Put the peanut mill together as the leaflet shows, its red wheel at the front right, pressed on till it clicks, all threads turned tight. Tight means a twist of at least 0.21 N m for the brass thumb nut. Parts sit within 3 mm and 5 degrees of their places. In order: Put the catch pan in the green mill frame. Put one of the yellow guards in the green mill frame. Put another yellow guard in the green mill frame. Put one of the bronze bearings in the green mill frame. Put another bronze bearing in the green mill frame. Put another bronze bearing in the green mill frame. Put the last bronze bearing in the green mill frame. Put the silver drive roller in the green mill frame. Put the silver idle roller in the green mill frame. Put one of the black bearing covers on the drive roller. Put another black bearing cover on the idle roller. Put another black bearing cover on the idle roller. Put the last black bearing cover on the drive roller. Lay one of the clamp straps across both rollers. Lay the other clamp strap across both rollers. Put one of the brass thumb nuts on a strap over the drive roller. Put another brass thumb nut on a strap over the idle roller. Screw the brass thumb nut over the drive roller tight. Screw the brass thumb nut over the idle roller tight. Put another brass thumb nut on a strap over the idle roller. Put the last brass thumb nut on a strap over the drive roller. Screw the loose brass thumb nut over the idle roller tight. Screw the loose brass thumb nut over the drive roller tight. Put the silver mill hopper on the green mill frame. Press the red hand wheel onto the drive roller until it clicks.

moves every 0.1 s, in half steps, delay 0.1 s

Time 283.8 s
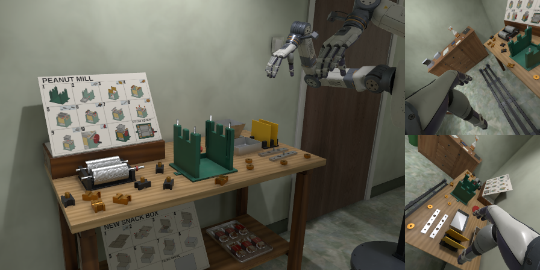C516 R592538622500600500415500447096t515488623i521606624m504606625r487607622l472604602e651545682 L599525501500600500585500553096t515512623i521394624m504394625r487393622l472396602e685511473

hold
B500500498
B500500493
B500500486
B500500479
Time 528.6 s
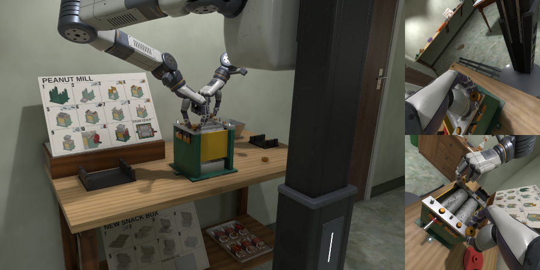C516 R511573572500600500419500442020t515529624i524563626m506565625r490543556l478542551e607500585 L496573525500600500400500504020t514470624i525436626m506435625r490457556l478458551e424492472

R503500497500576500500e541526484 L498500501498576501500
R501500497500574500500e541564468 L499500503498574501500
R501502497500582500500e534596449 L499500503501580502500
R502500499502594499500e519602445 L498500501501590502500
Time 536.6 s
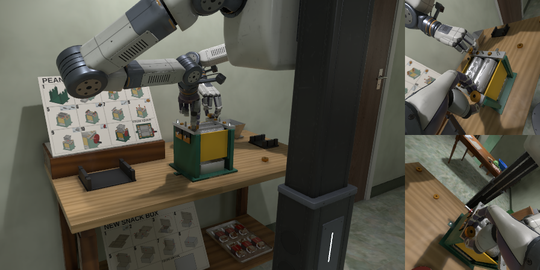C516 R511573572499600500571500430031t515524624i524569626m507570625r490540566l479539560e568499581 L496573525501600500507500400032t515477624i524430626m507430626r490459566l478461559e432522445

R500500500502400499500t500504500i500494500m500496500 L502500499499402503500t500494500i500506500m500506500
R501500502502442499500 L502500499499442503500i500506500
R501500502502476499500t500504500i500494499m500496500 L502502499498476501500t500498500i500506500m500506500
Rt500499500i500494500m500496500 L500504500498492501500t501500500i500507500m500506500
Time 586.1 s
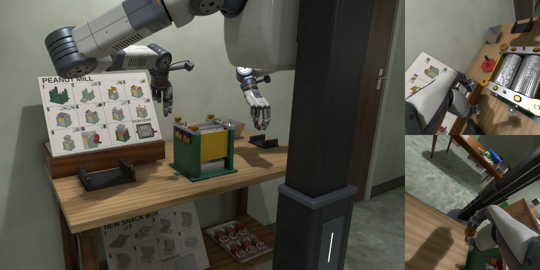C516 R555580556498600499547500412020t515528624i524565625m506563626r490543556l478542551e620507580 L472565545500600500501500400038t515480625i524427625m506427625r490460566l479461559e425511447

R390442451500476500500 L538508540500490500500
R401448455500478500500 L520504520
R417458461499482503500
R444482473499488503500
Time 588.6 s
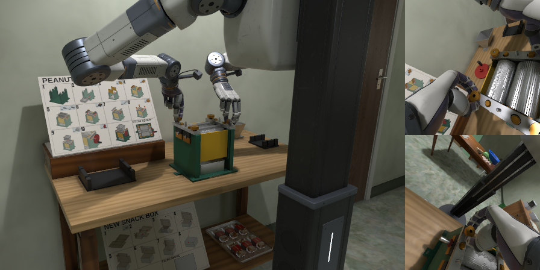C516 R528573545495600498536500407020t515528624i524564625m507562625r490543556l478542551e595511581 L479573552500600500474499403020t515471624i524435626m507436625r490460563l479461557e428513460

R501500502498580501500t502517495 L502500499500580500500l501499497e470406544
R500500500498574501500t502514496i499493498m499492497 L500500500500574500500r500500497e483420549
R502500499501574502500t502516495i499491497m499491496 L497500499499572498500
R502500499501576502500t502518495 L497500499499574498500r500499497l500500498
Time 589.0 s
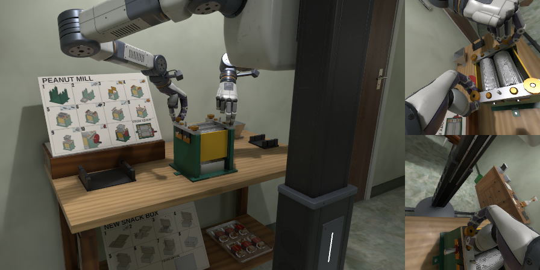C516 R528573545495600500489499401020t515528624i524564625m506562625r490543556l478542551e606512580 L479573552499600500433499426020t515471624i524435626m507436625r490460560l479460554e424500466

R502500499500576500500 L500500500499578498500e515506539
R500500500500582500500m500490496 L500502500500586500500
R499500498500594500500t503518495e572512470 L500502500500596500500i498512496r500499498l500499498
R501500497499602503500e575540447 L499500498500602500500
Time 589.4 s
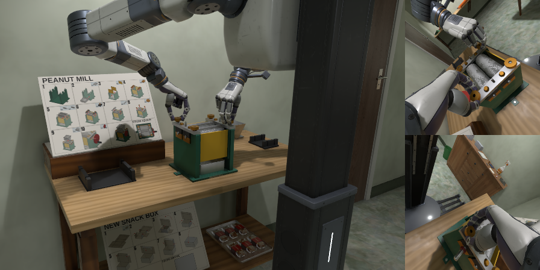C516 R528573545496600503439500421020t514529624i524564625m506562625r490543556l478542551e620512577 L479573552500600500404500472020t515470624i524435626m507436625r490459558l479460553e427500475

R501500497499604503500 L499500498500604500500
R501500497500600500500e545554440 L500500500498602501500i499512496m499509496r500498499l500499499e551496584
R501500497500604500500 L499500498498606501500
R498500496500610500500 L497500499499612503500e562486584
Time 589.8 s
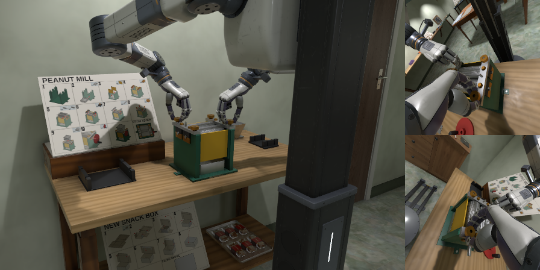C516 R528573545498600505402499480020t514529624i524564625m507563625r490543556l478542551e632520567 L479573552500600500409500542020t515470624i524435626m506436625r490458556l478458551e436501490

R498500496500620500500t505518495 L499500498501618502500
R499500498500622500500 L497500499501620502500e559480568
R497498499502626499500 L497500499498624501500
R497498497501626497500 L497500499498624501500e546474547
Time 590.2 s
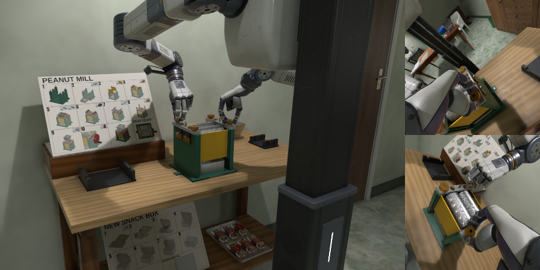C516 R528573545502600504424499565020t515528624i524564625m507562625r490543556l478542551e626543545 L479573552500600501478499598020t514471624i524435626m506436625r490457556l478458551e450497507

R497500497501606497500t501509498i499495499m500495498 L498500501498602501500t501491498i499506499m500504499
R497500497501564497500t499500500i500501500m500501500 L496500502500562500500t501500500i500499500m500500501
R498500496500502500500t500498500i500502500m500503500 L496500500500500500500t500502500i500498500m500498500
R499500498495436504500t501496500i500504500m500504500e564458559 L498500501500438500500t500504500i500496500m500496500
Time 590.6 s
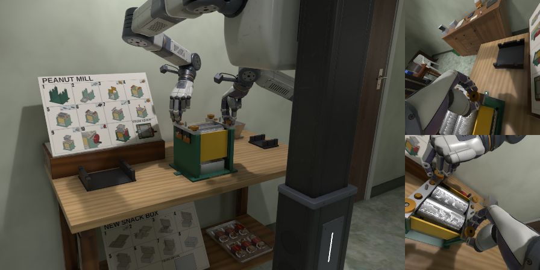C516 R528573545503600503461499592023t514527625i524565625m507564626r490543556l478542551e615552533 L479573552500600500523500597023t514473625i524434626m506435626r490457556l478458551e454495511

R500500500494394505500t501496500i500504500m500504500 L498502501500396500500t501504500i500495500m500496499e475520474
R502500499495376502500 L500502500500380500500
R501500497498374501500i500501500m500503500r500499502l500499501 L500502500502378499500r500501502l500501501
R501500497498378501500r500500504l500500503 L501500497501380497500e440518435
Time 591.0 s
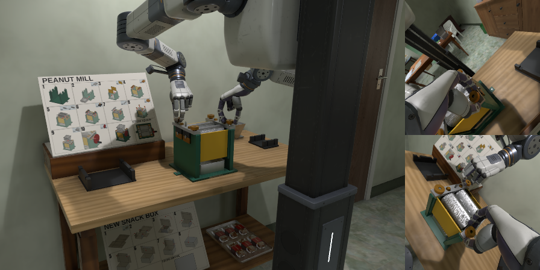C516 R528573545500600501407500538031t515523625i524569625m507569626r490543557l478542551e631535553 L479573552499600500451499587031t515477625i524429626m506431625r490457556l478458551e447499504

R502500499498384501500t500501500r500499504l500499504 L499500498501384497500r500502504l500501503
R502500504498388501500i500501500 L500500500501390497500i500501500r500501504
R500500504498392501500r500497504l501497504 L500500500501394497500m501499501l501501506e440506415
R499500503500394500500r500498504l501498503e448466550 L500498500501396497500t500499500l501501504
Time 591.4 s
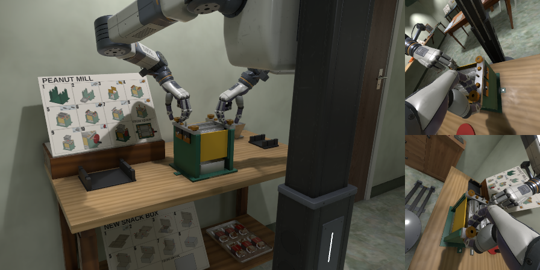C516 R528573545500600501404500471031t515524625i524569625m507570626r490542561l478541555e632521566 L479573552499600500408499539032t515477625i524430626m506431625r490459560l478459554e438501493

R499500503500392500500r500499504l501499503 L500498500502394499500r500500502l501501504
R497500499499394498500 L502498499501396497500l500500502
R497498499499398498500r500500502l500500502 L502498499503400497500r500500502e462480431
R499500498499400498500 L502498499504404498500r500500502l500500501
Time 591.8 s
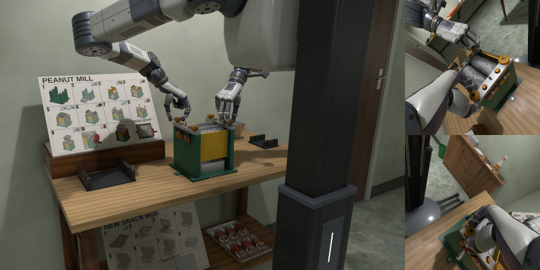C516 R528573545499600501446501416031t515524625i524570625m507570626r490540565l479539559e621516574 L479573552499600499404499470031t515476625i524430626m507430626r490459563l479461558e429500478

R500500500497410499500 L502498499502414499500
R500500500499418498500 L504498498501424497500r500500502e486494465
R500500500499424498500 L506498499501428497500e497532460
R499500498501418497500 L506498499502422499500r500501501e512578449
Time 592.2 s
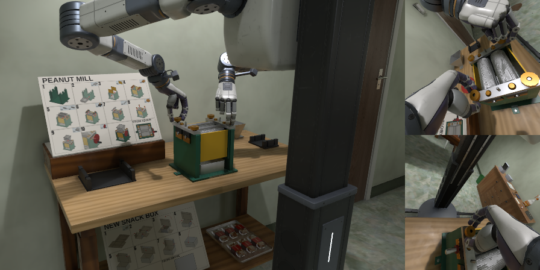C516 R528573545499600500503500400031t515524625i524570625m507570626r490540566l478539560e605517578 L479573552499600499436499423031t515476625i524430626m507430626r490459565l479461559e424496470

R499500498502412499500 L503500501502416499500e529608447
R499498498502414499500t500506500i500495500m500494500 L496500502502416499500t500494500i500507500m500506500e538604459
R500500500499440498500 L496498502503438501500
R500500500499466498500t500506500i500495500m500494500 L498498501501464502500t500494500i499507500m500506500
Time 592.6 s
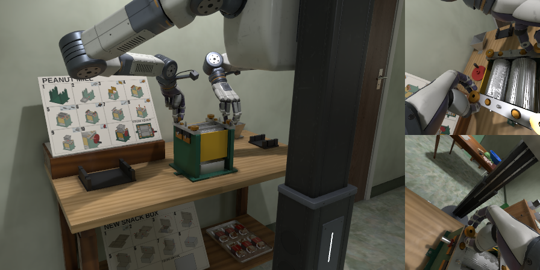C516 R528573545499600500560501420024t515527625i524567625m507566626r490540566l478539560e588515579 L479573552501600500489500401024t515473625i524434626m507434626r491460566l479461559e429516459

Rt500500499i499500500 Lt500498499i499503499m500502499
Rt501508498i499497499m500496498r500500499l501500499 L501500502500496500500t501491497i499506498m499504498
Rt501516495i499494498m499493496r500500497l501500497 Lt503483495i499509497m499507497r500500497l500500497
Rt502521494i499491498m499491496 Lt503479494i498510497m499509497l501500497
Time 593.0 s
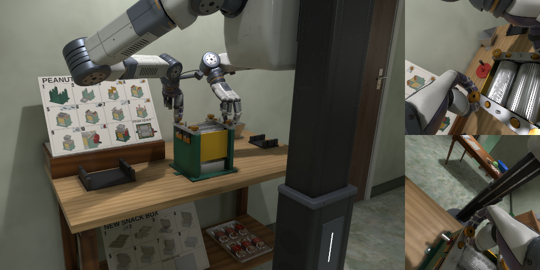C516 R528573545500600500564500423022t515528624i524565625m506564625r490540565l479539559e586514579 L479573552500600500495500400021t514472624i524436626m506436625r491460565l479461558e430517459

Rt501514497i499495499m500494498r500500497l501500497 Lm500508497
R500500500500522500500i499495499r500500497l501501497 L500500500498522501500i498510497m500508497r500500497l501499498
R500500500500556500500t500514496i499494498m500494498r500500497 L500500500498556501500l500500498e475452509
R503500501500582500500m500493497r500500497l500500498 L500500500500580500500t502486496i499508498m500505498r499500497l500500498
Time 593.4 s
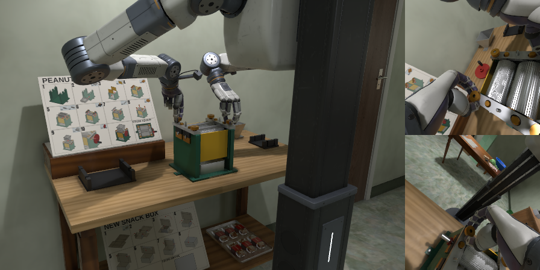C516 R528573545500600500550500413021t515529624i524565625m506564625r490540561l480539555e590515579 L479573552500600500478499402020t515471624i524436626m506437625r491460561l479460555e428513460

R503500501500588500500i499493498r500500497l500500498 L500500500500584500500t502485495i499509497r499500497l500500498
R502500499500584500500t503515495m500492497l500500498 L499500498500580500500t502482495i498510497m500506497l500499498
R500500500499584503500t504517495i499492498r500501498l500501498 L499500498500580500500t502481494i498512496m500508497r500499498l500499498
R500500500499586503500t504518495i498492498m499491497e583498489 L499500498500584500500t501481494r500499498l500499498
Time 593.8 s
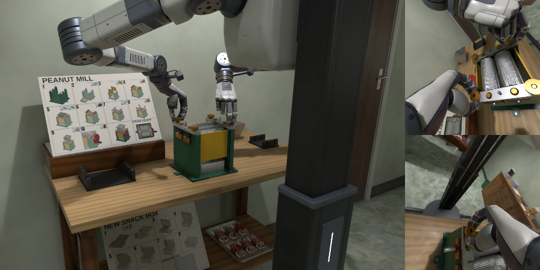C516 R528573545500600500501500400020t513529624i524565625m506564625r491540558l479540553e602517578 L479573552499600500435499424020t515471624i524435626m506436625r490460558l478460553e425505464

R502500499500592500500r499501499l500501499 L500500500499590498500
R502500499500598500500r499501499l500501499 L500500500499596498500r500499499l500499499
R501500497501602502500 L499500498500600500500t500484495i498512497m500507497
R501500497501604502500 L499500498500602500500t500488497i498510498m500505498r500498499
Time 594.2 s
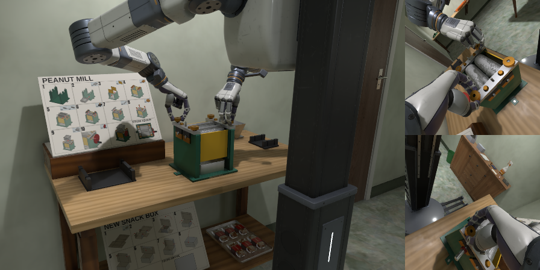C516 R528573545500600500433501426020t514530624i524565625m505564625r490541557l478541551e622517574 L479573552500600501401500485020t515470624i524435626m506436625r490459556l478458551e430506477

R501500497499606503500r500501499l500501500 L499500498498602501500t500487496i498510497m500506498e544492588
R501500497498604501500 L499500498498600501500t501488497i499510497m500506498
R498500496500606500500 L499500498501604502500e552482586
R498500496502610499500 L499500498501608502500t502486496e555474583
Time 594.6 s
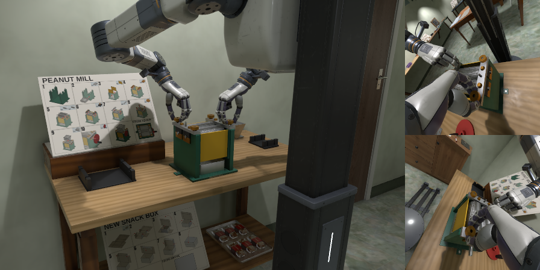C516 R528573545500600499401500489020t514530624i524565625m505564625r490542556l478542551e632522565 L479573552500600501415500553020t514471624i524436626m506436625r490457556l478458551e440504494

R498500496503614501500 L497500499501610502500i498509498
R498500496501620502500 L497500499499616503500
R497500499500624500500 L497500499498616501500i498509497e551478554
R497500499502626499500 L497500499498620501500t502487496
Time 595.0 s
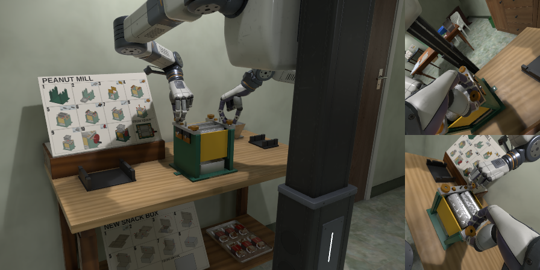C516 R528573545499600499416500555020t514530624i524565625m505564626r490542556l478542551e631535554 L480573552500600501468499595021t514471624i524435626m506436625r490457556l478458551e448501504

R497498499501608497500t502510497i499495498m500495498 L497500499500602500500t501493498i500505499m500503499
R497498497501570497500t500501500i500499500m500499500 L496500500501564502500t500499500i500501500m500501500
R497500499501510497500t500498500i500502500m500502500 L496500502501508502500t500501500i500498500m500498500
R498500501502442499500t500496500i500504500m500504500 L498500501500444500500t500503500i500495500m500495500e491510491
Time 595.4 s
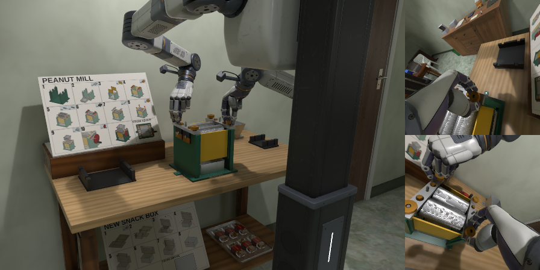C516 R528573545499600500461500592023t513528624i524566625m505566626r490542556l478542551e617551536 L479573552500600500524500597023t513474625i524435626m506435626r490457556l478458551e454497510

R500500500502396499500t501496500i500505500m500504500 L500500500500400500500t501504500i500492500m500494500r500501502l500501501
R500500500502378499500t500497500i500502500 L500500500499380498500t502504500i500495500r500501504l501502503e463520462
R502500499500376500500 L500502500501378497500t501501500i500499500m500498500l501503504
R502500499500376500500t501499500r500498503l500500502 L498500501502378499500r500501506l501501505
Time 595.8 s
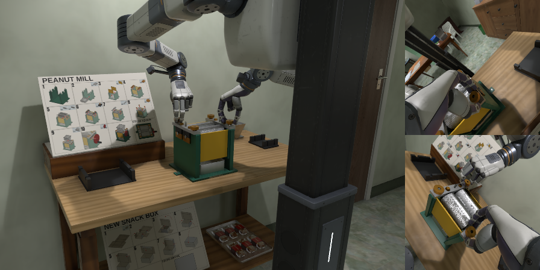C516 R528573544500600500408500540030t513524624i524570625m505569626r490542556l478542551e631534554 L479573552499600500453500588033t515477625i524429626m506429626r490458559l479460554e447500504

R501498502500382500500m501500499r500498506l501498505 L499500498501384497500e438516427
R499498503498390501500r500500505l500499503 L500500500501390497500m500501500r500501505l500501503
R500500504498394501500r500500503l501498505 L500500500501396497500r500500502l500500502
R500500504498394501500r500500502 L502498499501398497500r500500502l500500502
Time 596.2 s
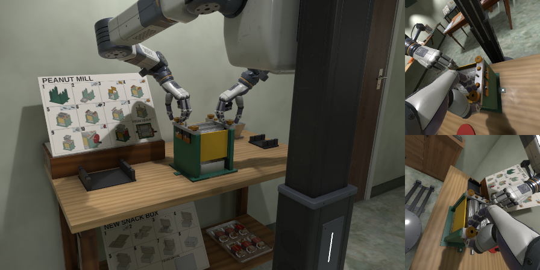C516 R528573544501600501407501464030t514524624i524570625m506569625r490541562l478540556e630518569 L479573552499600500405499531032t515477624i524430626m506430626r490460565l479461558e436504489

R499500503500392500500r500500502 L502498499502396499500e450498413
R498498501498394501500r500500502l500500502 L502498499502396499500
R497500499498396501500r500500502 L502498499504398498500
R498500501500398500500r500500502 L501500497504402498500
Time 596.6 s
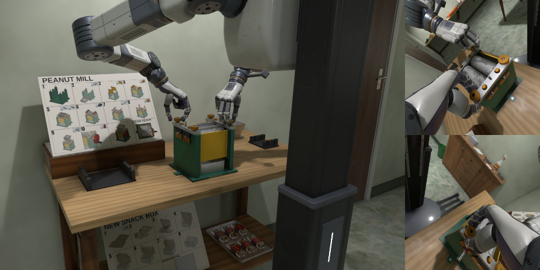C516 R528573545499600500453500412031t514524624i524570625m506569625r490541564l479539559e617515577 L479573552498600499407498463031t515477624i524430626m506430626r490459566l478461559e427503473

R498500501500404500500 L502498499503410497500
R500500500499412498500 L504498500501416497500e490512454
R500500500501414497500 L506498499501418497500e506550451
R500500500502408499500 L506498499502414499500e528590446
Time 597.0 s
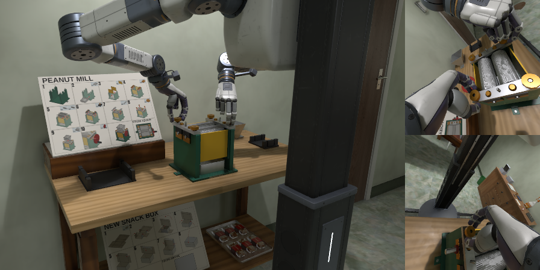C516 R528573545499600500513500401031t514524624i524570625m506569625r490541565l479539559e601515579 L479573552500600499444499417031t515477624i524430626m506430626r490459566l478461559e425505464

R497500499502402499500t501501500i500499500m500499500 L502498499502406499500t500498500i500503500m500502500e549616449
R497500499501418497500t501505500i500495500m500496500 L498498501503422501500t500495500i500507500m500506500e552602465
R500500500501450497500 L496500502503450501500t500495500
R501500502499478498500t500505500i500495500m500496500 L498500501501478502500t500495500i500507500m500506500
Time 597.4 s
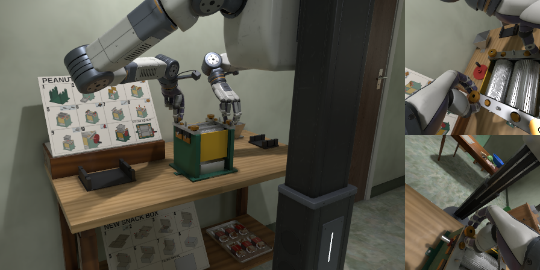C516 R528573545499600500560501420026t515526624i524567625m506567625r490541565l479539559e589514580 L479573552500600500489500401025t515474625i524434626m506434626r490459566l479461559e432521457

Rt500499500i500499500m500496500 L500500500t500498499i499503499m500502499
R500500500500498500500t500501500i500499500m501500500 Lt501491498i499506498m500504498r500500499l500500499
Rt501509498i499496499m500498499 L500502500500500500500t502484495i498508497m500507496r500500497l501500497
Rt501516496i499493498m500495498r500500497l500500497 Lt502480494i498510497m500509496
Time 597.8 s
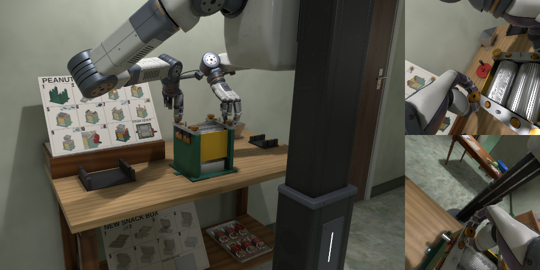C516 R528573545500600500564500423023t515527625i524565626m507565625r490541565l479539559e586513580 L479573552500600500495500400021t515472624i524436626m506436625r490459565l479461558e434524456

Rt501514496l501500497 L500500500r500500497l501499497
R500500500500508500500t501514496i499493498m500493498r500500497 L500500500500508500500i498511497r500500497l501499498
R499500498500542500500i499493498r500500497l501501498 L499500498498540501500m499509497l500500498
R499500498500576500500t501514496l501500498 L499500498498574501500r500500497l500500498e465440514
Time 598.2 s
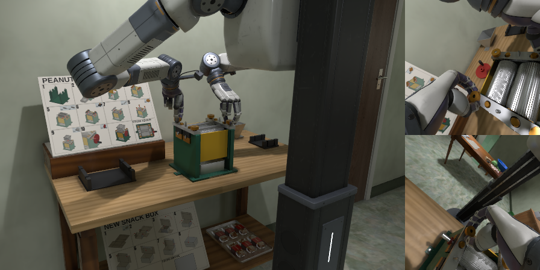C516 R528573545500600500561500421021t515529624i524564625m507565625r490541562l479540556e586513580 L479573552500600500491500400020t515472624i524436626m507436625r490459561l479460555e434524456

R500500500500594500500m499493497r500500497l500500498 L499500498500592500500
R500500500498596501500t501515496i499493498r500500497l500500498 L497500499499592498500r500499497l500499498
R500500500498594501500i499492498l500500498 L497500499499590498500
R500498500500596500500t501516495r500501498l500501498e592498489 L497500499500594500500
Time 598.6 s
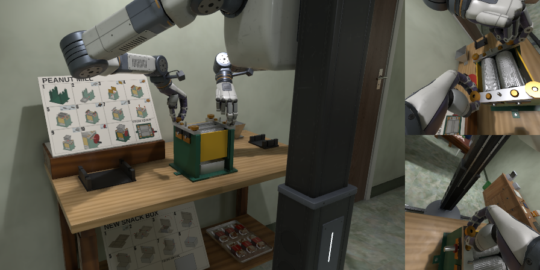C516 R528573545500600500502500400020t515529624i524564625m506565625r490540559l479540554e601516579 L479573552499600500436499423020t515471624i524436626m506436625r491459558l479460553e428513461

R500498500500600500500m500493497r500501498l500501498 L497500499500598500500r499499498l500499499
R500500500501604502500t502517495m500492497 L498500501499602498500
R499500498501608502500t502518494i498491497m500491496r499501499l500501499 L498500501499606498500
R499498498501608502500e580520457 L498500501500608500500
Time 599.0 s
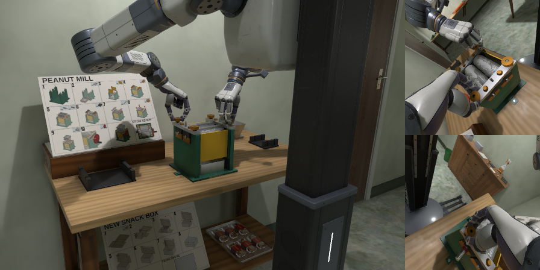C516 R528573545500600501430501429020t515529624i524563625m506565625r490541557l478541551e623515574 L479573552500600501401500489020t516471624i524436626m506436625r490458556l478458551e432511476

R499498498498608501500r499501499 L498500501498606501500
R499498498498606501500m499491497r500501499 L498500501498604501500e547480590
R499498498500608500500e530558436 L498500501498604501500e548470588
R499500498500612500500 L498500501499608503500
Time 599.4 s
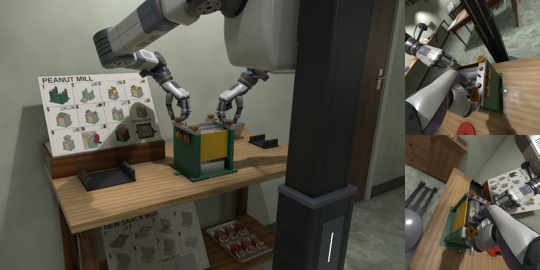C516 R528573545500600500400500494020t514529624i524563625m506565625r490542556l478542551e633524563 L479573552501600501418500558020t516471624i524436626m506436625r490458556l478458551e442508494

R497500499500616500500 L498500501499612503500t500482495r500499499l500500499
R497498499500622500500 L498500501499618503500e552476562
R497498499502624499500 L498500501501620502500
R497498499502624499500t503516496i498492498m500491497 L498500501501618502500t500484495i499510497m500508497e529456544
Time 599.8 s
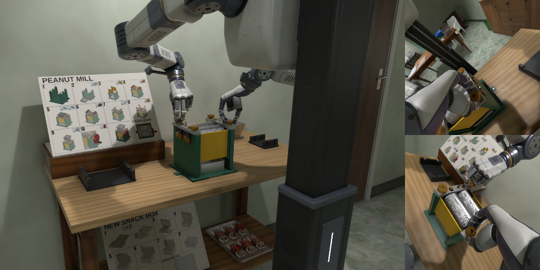C516 R528573545499600499427500569020t514529624i524563625m506565625r490543556l478542551e627543545 L479573552501600501483499599020t515471624i524436626m506436625r490457556l478458551e451503506

R497498499501598497500t501508498i499497499m500496498 L498500501499592503500t500493499i500505499m500504499
R499498498501554497500t499500500i500501500m500501500 L498500501499552503500t500501500i500499500m500499500e511470519
R500500500501488497500t500498500i501502500m500503500 L498500501498490501500t501502500i499497500m500497500
R500500500501426497500t500496500i500504500m500504500e559450572 L498500501500430500500t501504500i499495500m500495500
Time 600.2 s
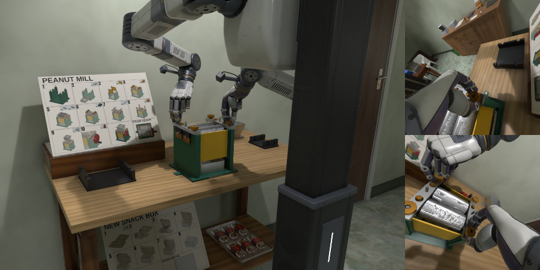C516 R528573544499600500459499591024t514527624i524565625m506567625r490543556l478542551e618551534 L479573552500600500521500598024t514473625i524435626m506434626r490457555l478458550e454497510

R501502502501388497500 L498502501500392500500t501505500i500493500m500495500r500501502l500500502
R503502501499376498500 L501502502500382500500t500502500i500496500m500497500r500502506l500501503e461522458
R502502499499376498500t500499500i500502500r500499502l500499501 L498502501500382500500r500501504l501502506
R502500499500378500500r500499504l501498503 L497500499502382499500r500502504l501501503
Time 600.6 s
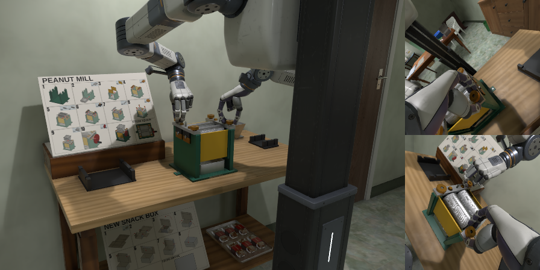C516 R528573545500600501410500544030t514524624i524568625m506570625r490543556l478542551e629539549 L479573552499600500455500590032t515477624i524429626m506430626r490459559l478459553e449501505

R500500500498384501500l501498505 L498500496501388497500r500501505l501502503e439516424
R501498502498390501500t501500500r500499506l500500504 L498498496501394497500l501501503
R499500503497394499500l500500502 L499498498501398497500r500499503
R499500503497392499500r500500503l500500502 L500500500502398499500r500500502
